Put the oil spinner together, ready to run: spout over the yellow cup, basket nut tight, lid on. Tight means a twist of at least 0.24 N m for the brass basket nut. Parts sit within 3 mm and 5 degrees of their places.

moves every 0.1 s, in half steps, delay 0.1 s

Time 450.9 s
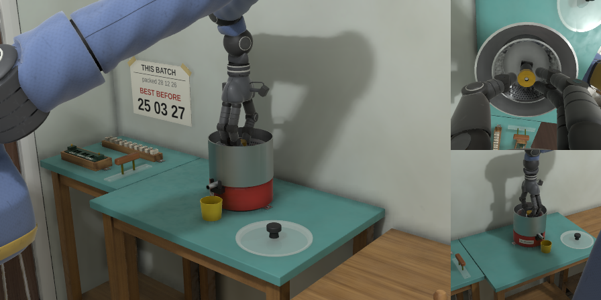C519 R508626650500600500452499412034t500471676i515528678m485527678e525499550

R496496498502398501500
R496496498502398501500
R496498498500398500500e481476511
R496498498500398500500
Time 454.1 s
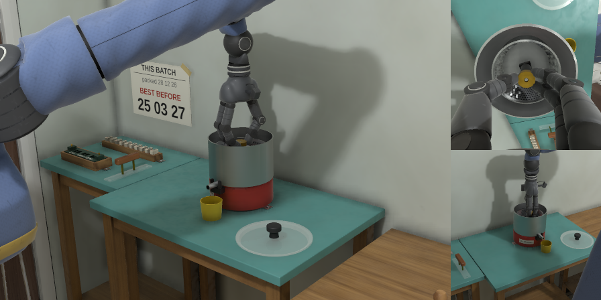C519 R508626649500600500409500459022t500475676i515520677m485521678e530509548

R495496502501600498500e508524502
R495496502501600498500
R494496504500602500500
R496496503500600500500e507526504
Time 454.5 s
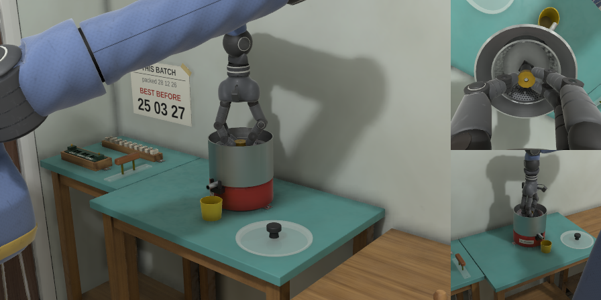C519 R508626649500600500405500530022t500475676i515520677m485521678e531513547

R496496503500600500500
R496496503501600498500e505522503
R496496503500600500500
R496496503500600500500e505522504
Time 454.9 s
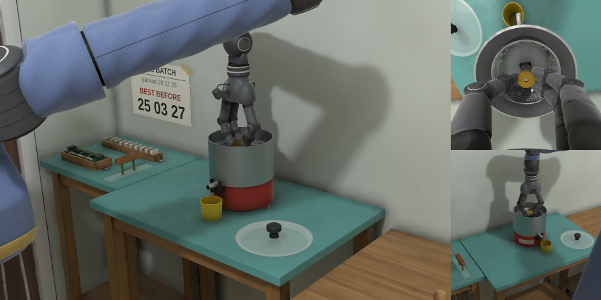C519 R508626649500600500448500585022t500475676i515519677m485520677e533518547

R497496501500602500500
R497496501499596497500e503514504
R497496501501582498500t500520492i500487495e495490506
R497496501501564498500e489468504
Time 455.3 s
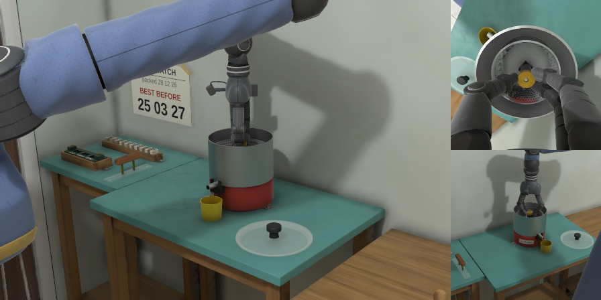C519 R508626649500600500514500599022t500475676i515519677m485521677e534521547

R497496501500536500500
R500496500500514500500
hold
hold
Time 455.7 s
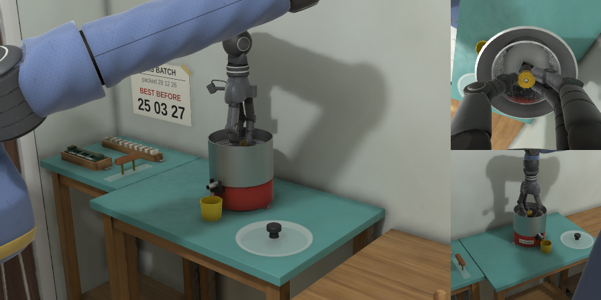C519 R508626649500600500535500594023t500475676i515519677m485521678e533517547

R498496499500500500500
hold
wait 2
R496496498500500500500
hold
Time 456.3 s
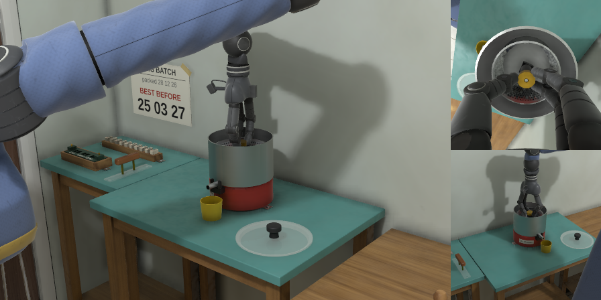C519 R508626649500600500534500594023t500475676i515519677m485521678e533517547

hold
hold
R496496498500500500500
hold
hold
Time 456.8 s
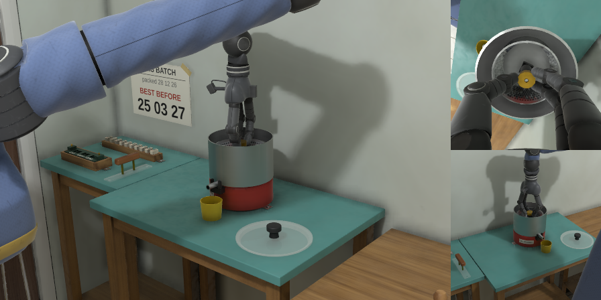C519 R508626649500600500532500595023t500475676i515519677m485521678e533517547

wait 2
Rt500510497i500494498m500491497
Rt500501500i500499500m500499500
Rt500498500i500501500m500501500
Rt500497500i500502500m500502500
Rt500496500i500503500m500503500
Ri500503500m500503500
Rt500499500i500503500
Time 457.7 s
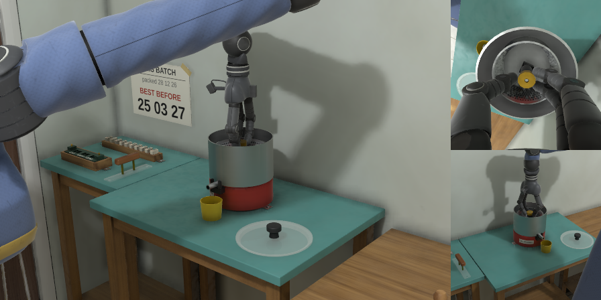C519 R508626649500600500533500594029t500472676i515522677m485525678e533517547

Rt500501499i500502499
hold
Rt500501500i500502500m500502500
R497486501500504500500t500493501i500509501m500508500e496492503
R500468500501506498500e489466499
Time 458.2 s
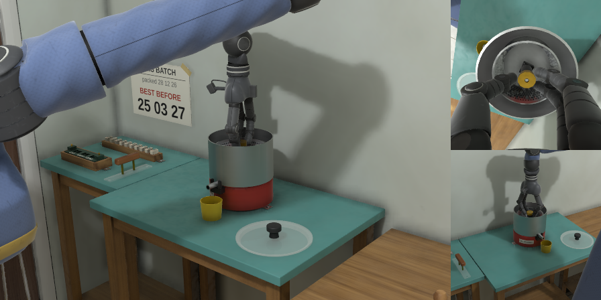C519 R508626649499600500533500594033t500471675i515526677m485528678e533517547

R502442492t500494501i500507501e486448489
R504418478e492450471
R511416454t500498500e496446449
R518436426t500499500i500501500e500446427
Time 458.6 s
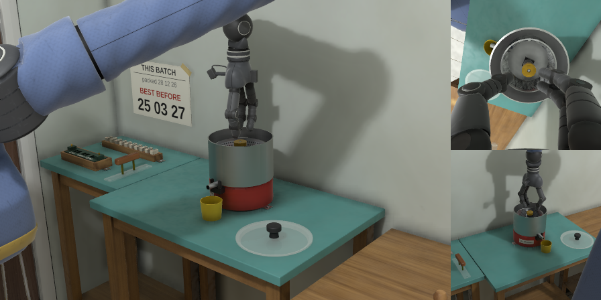C519 R509614646500600501536499593047t500465677i515534678m485535678e531507543

R523466407i500501500e503452412
R526492397e509472409
R526514397e518500409
R526530397e525524408
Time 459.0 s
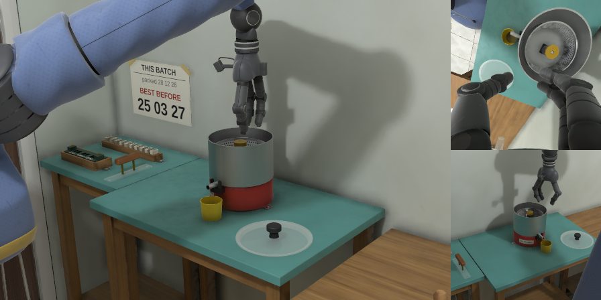C519 R514609627500600501536499593049t500464677i515535678m485535678e531497525

R527538400e527538408
R525542403e525542412
R522548404e522546415
R520556409e522556419
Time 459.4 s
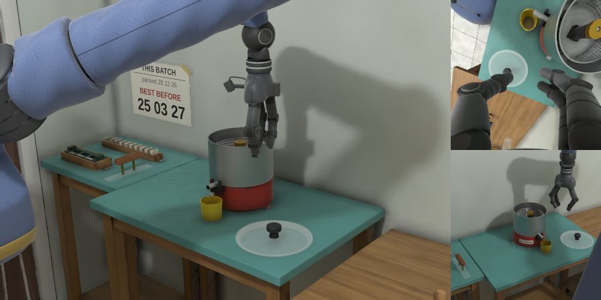C519 R520618606500600501536499593049t500464677i515535678m485535678e536503504

R519568416e523572426
R517576428
R515584443
R508588457498500499500
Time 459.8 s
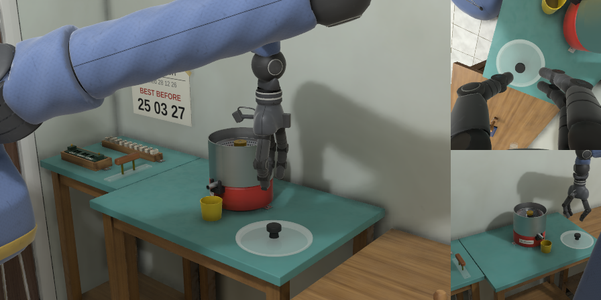C519 R525633590500600501536499593049t500464677i515535678m485535678e541516488

R502580472e510540489
R499558488e506526501
R499532497e504516500
R498512499e503510499
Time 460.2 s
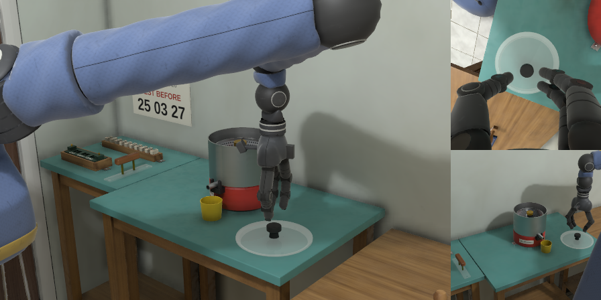C519 R526648585500600500536500593049t500464677i515535678m485535678e543524486

hold
hold
hold
R496508500t500505500i500495500m500495500
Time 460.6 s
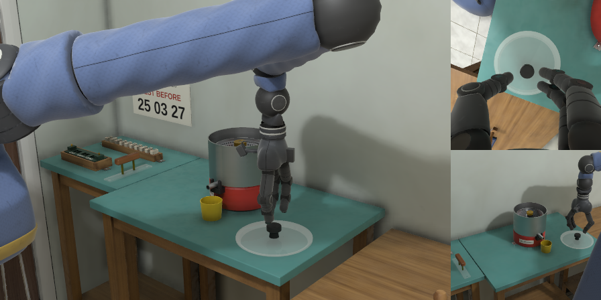C519 R526649585500600500536500593049t500464677i515535678m485535678e543525486

R496522500e506528501
R496536500t500505500i500495500m500495500e510546498
R496542498i500498500e508540502
R496534498t500501500i500500501m500499500
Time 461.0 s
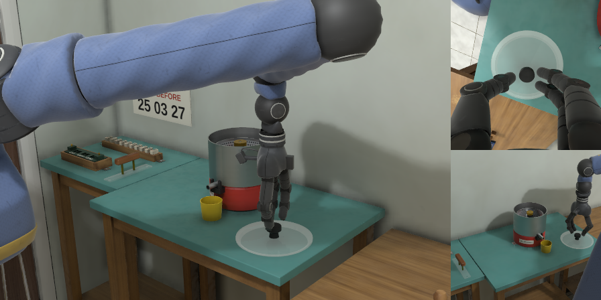C519 R525655585500600500536500593038t500469676i515530678m485530678e544529486

R498522499i500499500
R497510501i500499500
hold
hold
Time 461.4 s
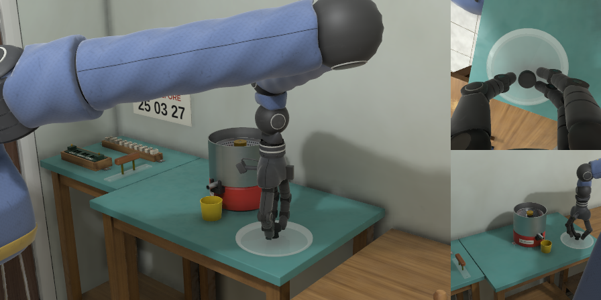C519 R525660585500600500536500593037t500469676i515529678m485529678e544532488

Rt500504500i500496500m500495500
Rt500505500i500495500
Ri500495500m500495500
Rt500505500i500495500m500499500
Rt500499500i500495500
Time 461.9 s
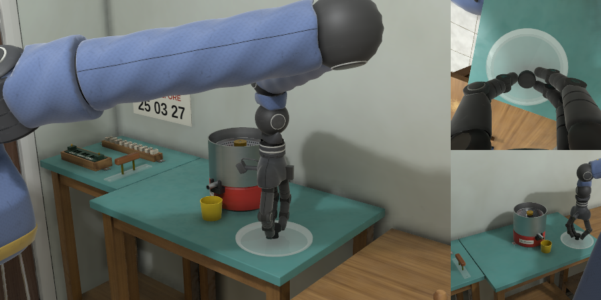C519 R525660585500600500536500593029t500473677i515525678m485526678e544532488

Rt500499500i500495500
Rt500504499i500498499m500496499
Rt500509497i500497498m500494498
Rt500507498i500499499m500496499
Ri500497499m500496499
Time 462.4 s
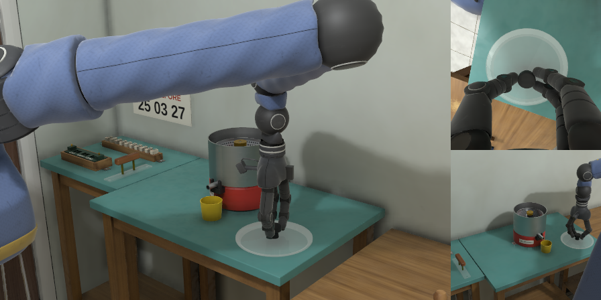C519 R525660585500600500536500593027t500475676i515523678m485525678e544532487

Rt500506499i500496499m500495499
Rt500507498i500495498
hold
R498494499m500494498
R498478499t500507498m500493498
R498456499t500508498i500495499
R497428501
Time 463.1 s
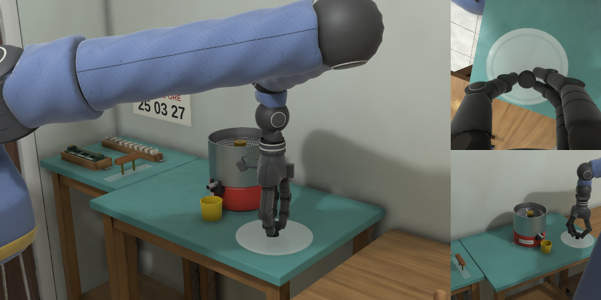C519 R526657585500600500536500593026t500475677i515522678m485525678e544532487

R497406501t500508497i500494499e492468480
R496394500t500509497i500493498m500492498e490462480
R496386503e489460481
R496386507e490462488
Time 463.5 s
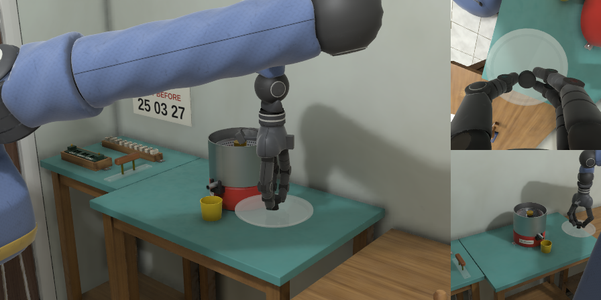C519 R525639585500600501536499593026t500475676i515522678m485525678e543526483

R495390515t500509497e490458502
R488398534e486438529
R482412556e481420553
R475434579e482426578
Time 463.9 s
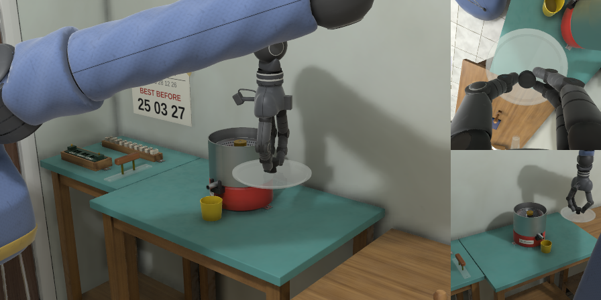C519 R524617589500600501536499593025t500475676i515522678m485525678e540516483

R471454592e486448593
R470476599e488466599
R470486603e486476602
R468490602e484482601
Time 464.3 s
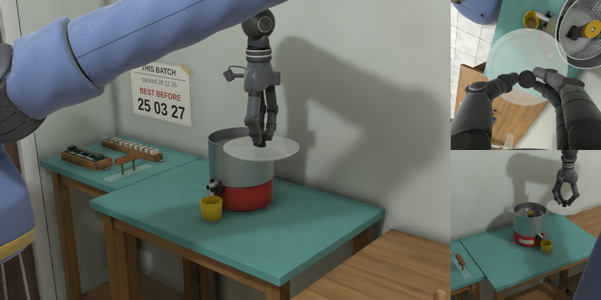C519 R519609609500600499536501593025t500475676i515522678m485525678e536503502

R467490604e482486600
R467490604e480488601
R466492601e477492598
R469498596e475498592
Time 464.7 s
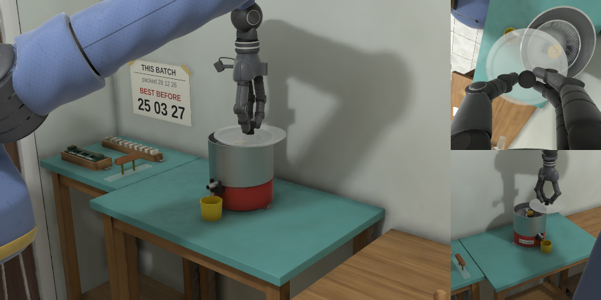C519 R513608631500600499536501593025t500475676i515522678m485525678e532498525

R472502589e477504584
R477508565e485512564
R484510541e491512540
R492508516e498510517
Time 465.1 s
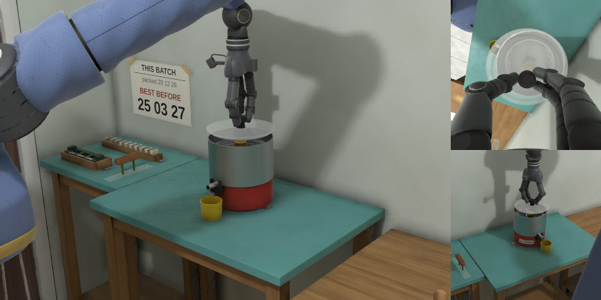C519 R508610647500600499536501593025t500476676i515522678m485525678e526497543

Re501504503
hold
hold
R497504501503500499500
